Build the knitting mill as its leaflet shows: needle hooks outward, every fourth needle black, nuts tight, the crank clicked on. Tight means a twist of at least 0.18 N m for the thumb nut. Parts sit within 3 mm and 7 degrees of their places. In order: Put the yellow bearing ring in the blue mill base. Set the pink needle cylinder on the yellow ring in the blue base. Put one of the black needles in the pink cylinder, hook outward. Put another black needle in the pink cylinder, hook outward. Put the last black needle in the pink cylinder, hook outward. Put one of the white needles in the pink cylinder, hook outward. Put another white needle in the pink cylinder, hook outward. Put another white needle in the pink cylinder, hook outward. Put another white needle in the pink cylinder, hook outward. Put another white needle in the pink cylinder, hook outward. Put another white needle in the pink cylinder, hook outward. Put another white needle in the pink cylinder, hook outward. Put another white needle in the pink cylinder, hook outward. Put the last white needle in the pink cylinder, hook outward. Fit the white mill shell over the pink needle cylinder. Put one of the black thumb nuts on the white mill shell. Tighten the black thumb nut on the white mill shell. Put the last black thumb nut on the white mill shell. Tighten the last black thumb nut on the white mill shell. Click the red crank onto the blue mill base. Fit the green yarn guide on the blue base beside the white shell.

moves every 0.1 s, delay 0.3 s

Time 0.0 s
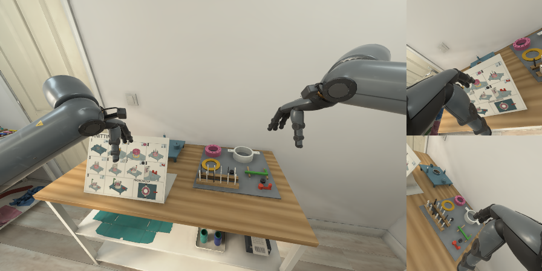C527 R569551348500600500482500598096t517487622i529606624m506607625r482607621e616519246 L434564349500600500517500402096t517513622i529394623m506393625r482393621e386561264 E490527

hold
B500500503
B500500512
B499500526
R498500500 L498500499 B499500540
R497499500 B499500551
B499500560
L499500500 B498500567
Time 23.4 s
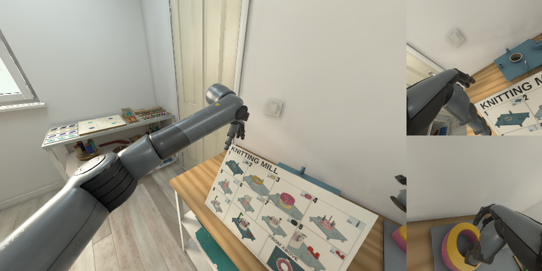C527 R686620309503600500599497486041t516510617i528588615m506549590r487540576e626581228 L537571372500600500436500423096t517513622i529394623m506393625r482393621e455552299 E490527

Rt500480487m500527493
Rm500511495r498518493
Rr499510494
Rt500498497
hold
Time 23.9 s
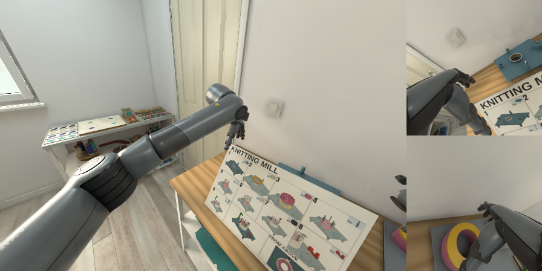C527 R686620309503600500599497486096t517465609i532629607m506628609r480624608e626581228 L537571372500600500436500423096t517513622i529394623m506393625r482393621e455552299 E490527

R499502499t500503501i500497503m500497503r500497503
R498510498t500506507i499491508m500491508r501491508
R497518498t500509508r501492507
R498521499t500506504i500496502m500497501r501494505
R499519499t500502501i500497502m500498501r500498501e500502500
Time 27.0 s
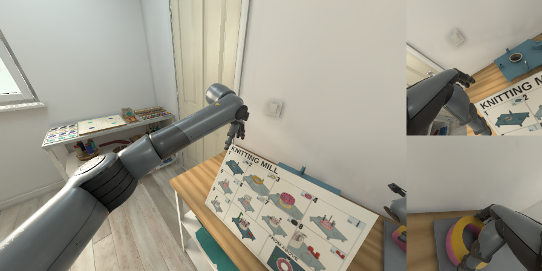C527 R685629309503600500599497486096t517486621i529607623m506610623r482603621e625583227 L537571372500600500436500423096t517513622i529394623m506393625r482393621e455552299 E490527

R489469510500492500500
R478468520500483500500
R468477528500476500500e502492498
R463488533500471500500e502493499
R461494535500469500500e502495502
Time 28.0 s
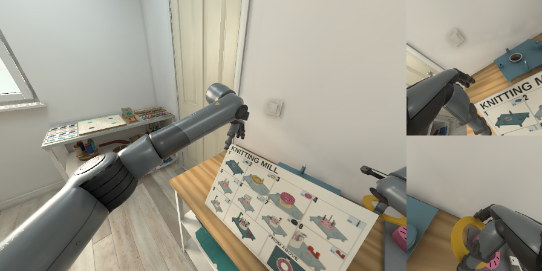C527 R657612333503600501582498557096t517486621i529607623m506610623r482603621e627578228 L537570372500600500436500423096t517513622i529394623m506393625r482393621e455552299 E490527

R461494536501469500500
R461494536500469500500
R461495536500469501500
R461494536501470501500
R460494536501470501500
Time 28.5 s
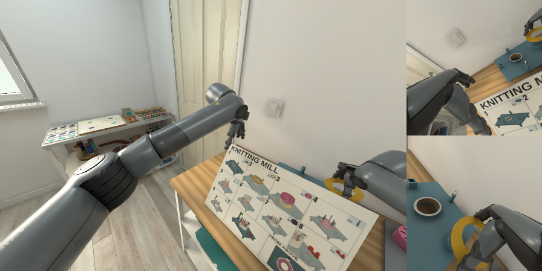C527 R638609351502600501543498590096t517486621i529607623m506610623r482603621e629572238 L537570372500600500436500423096t517513622i529394623m506393625r482393621e455552299 E490527

R462496535501470500500
R469508529501475500500
R478522521501483501500t499515504i500493502
R489528511501491501500
R497525504e499506503
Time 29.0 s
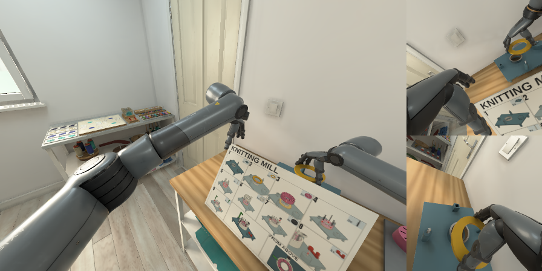C527 R617610370500600502487498599096t517486621i529607623m506610623r482603621e629564254 L537570372500600500436500423096t517513622i529394623m506393625r482393621e455552299 E490527

R500515500e500502500
R500504499e500501499
R500500499500500500500e500500499
Re500500499
R500500500t501515504i500493502r500497501
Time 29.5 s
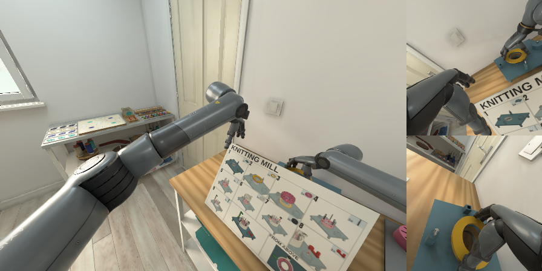C527 R615618372499600503482497598096t516485621i529607623m506610623r482603621e628566258 L537570372500600500436500423096t517513622i529394623m506393625r482393621e455551299 E490527

hold
hold
hold
hold
hold
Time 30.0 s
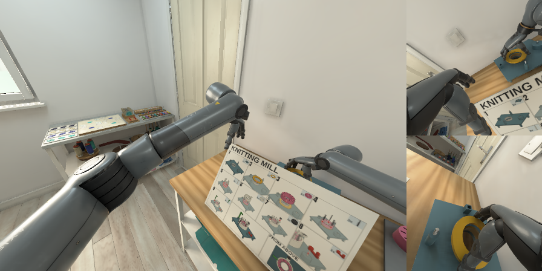C527 R615619372499600502482498598096t516486621i529607623m506610623r482603621e628566258 L537570372500600500436500423096t517513622i529394623m506393625r482393621e455551299 E490527

R499502500500500499500
R499504500499500497500
R499504500
R499503500
R500503499
R500502499
R500503500
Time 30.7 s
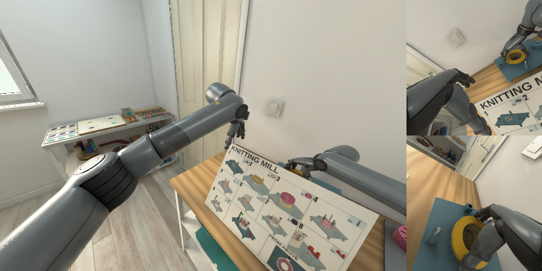C527 R615620372502600502482499598096t516486621i529607623m506610623r482603621e628566258 L537570372500600500436500423096t517513622i529394623m506393625r482393621e455551299 E490527

R499503500
R500504500
R500504500
R500505500
R499505500
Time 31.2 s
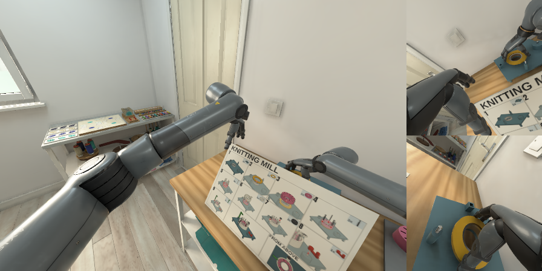C527 R615622372502600502482499598096t516486621i529607623m506610623r482603621e628567258 L537570372500600500436500423096t517513622i529394623m506393625r482393621e455551299 E490527

R499505500
R500505500t501514504i500493503r499497501
R500505500
R500505499
R500499499i500493502r499498500
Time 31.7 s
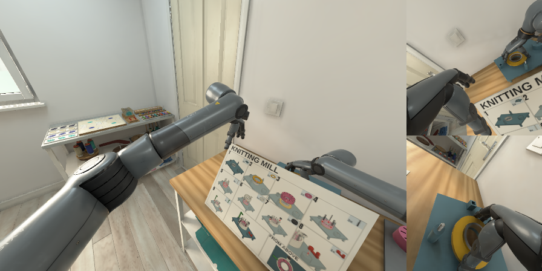C527 R615625372502600501482499598096t516486621i529607623m506610623r482603621e627569259 L537570372500600500436500423096t517513622i529394623m506393625r482393621e455551299 E490527

hold
Ri501493502r499498500
Ri501493502r499497501
Ri501493503r499497501
Ri501493503r499497501
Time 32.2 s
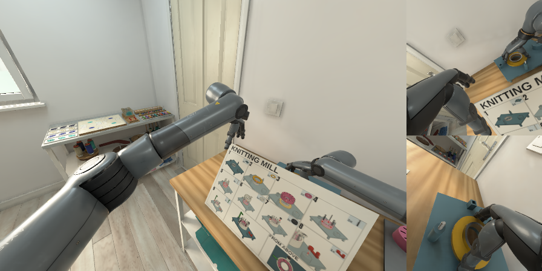C527 R615625372502600502482499598096t517485621i529607623m506610623r482603621e627569258 L537570372500600500436500423096t517513622i529394623m506393625r482393621e455552299 E490527

Rt500507502i500496501m500497500r500499500
Rt500499500i500499500m500499500r500500499
Ri500502499m500501500r500501500
Rt500500499i500503498m500503499r500503500
Rt500500499i501505497m500504498r500503500
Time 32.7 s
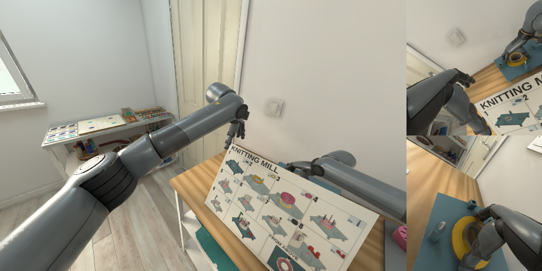C527 R615625372502600502482499598096t517484621i529607623m506609623r482603621e627569258 L537570372500600500436500423096t517513622i529394623m506393625r482393621e455551299 E490527

Rt500498499i501508496m500504498r500503500
Rt500491495i502514491m500508494r499511494
Rm500506496r499512493
Rt500495497i501507495m500504497
Ri500500499
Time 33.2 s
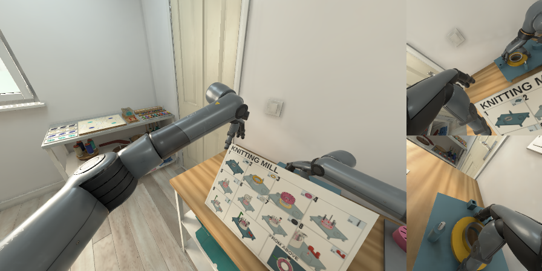C527 R615625372502600502482499598096t517481619i529610622m506614621r482607621e627569258 L537570372500600500436500423096t517513622i529394623m506393625r482393621e455551299 E490527

Rt500496498
hold
hold
hold
E492502
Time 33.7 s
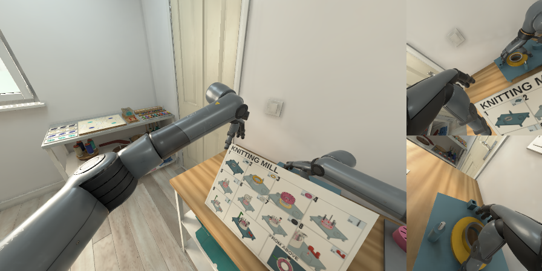C527 R615625372502600502482499598096t517476616i530618616m506619618r481618614e627569258 L537570372500600500436500423096t517513622i529394623m506393625r482393621e455551299 E490527

E469510
E436520
E402530
E379537
E372540
E381537
E407529
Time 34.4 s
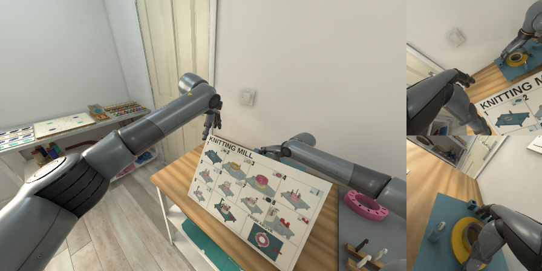C532 R569623398501600502455499589096t517476616i530618616m506619618r481618614e613567293 L494568376500600500460500408096t517513622i529394623m506393625r482393621e437549283 E473532

E442518
hold
hold
hold
hold
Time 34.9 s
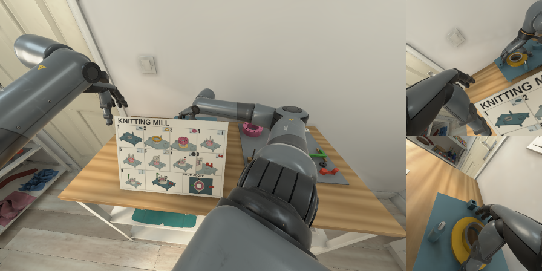C541 R474620409500600502416499554096t517476616i530618616m506619618r481618614e565563340 L420564353500600500512500401096t517513622i529394623m506393625r482393621e418546243 E443542

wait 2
R500496500
R500492500
R500486499
R500481499
R501477499
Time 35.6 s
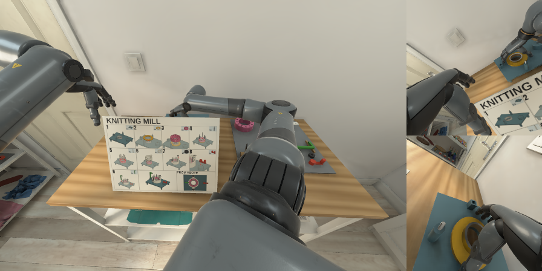C542 R471618409500600502415499552096t517476616i530618616m506619618r481618614e563562342 L418564351500600500514500401096t517513622i529394623m506393625r482393621e417546241 E442542

R505476499
R521481498
R540488496
R553496495
R559500496
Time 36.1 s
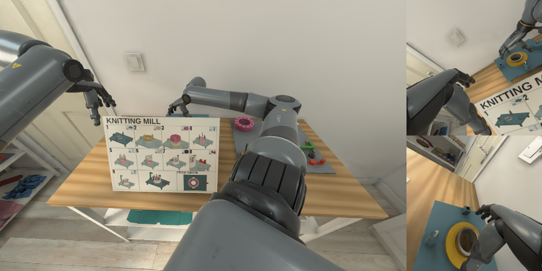C542 R472607408500600503415499552096t517476616i530618616m506619618r481618614e567558340 L418564351500600500514500401096t517513622i529394623m506393625r482393621e418546241 E442542

R560503496499499500500
R559504495
R558504495499500500500e522514472
R559504496
R559504498
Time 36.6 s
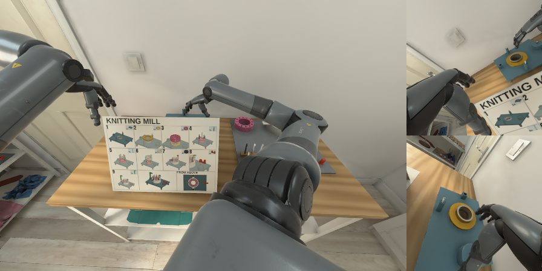C542 R504606406499600502414498552096t517476616i530618616m506619618r481618614e583569325 L418564351500600500514500401096t517513622i529394623m506393625r482393621e417546241 E442542

R559505500499499500500
R558505503
R558504507e505502491
R556504515500500500500e501497500
R552505521
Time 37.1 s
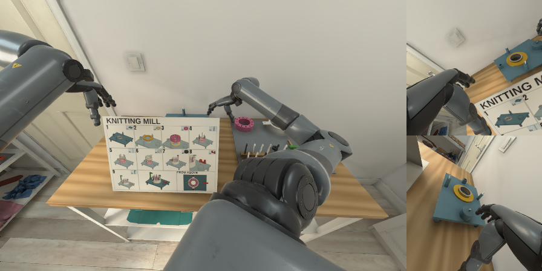C542 R536608405498600502414498551096t517476616i530618616m506619618r481618614e590575313 L418564351500600500514500401096t517513622i529394623m506393625r482393621e417546241 E442542

R546509524500499500500
R537515523
R522520515
R508521505
R501513500
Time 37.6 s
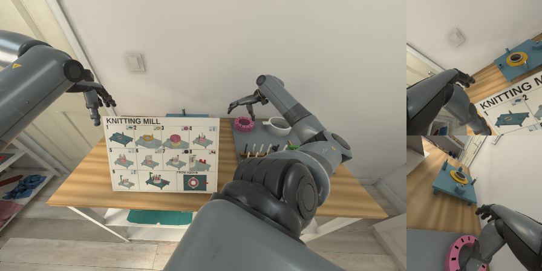C542 R561612415497600502414497550096t517476616i530618616m506619618r481618614e587574318 L418564351500600500514500401096t517513622i529394623m506393625r482393621e417546241 E442542

hold
hold
hold
hold
R502507498499500500500
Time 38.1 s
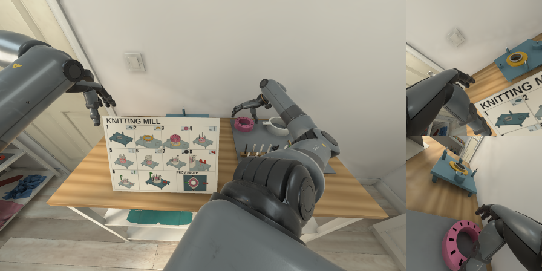C542 R565619417498600502414497550096t517476616i530618616m506619618r481618614e586575319 L418564351500600500514500401096t517513622i529394623m506393625r482393621e417546241 E442542

R503514496
R503517497
R501516499
R500510499
R499503499
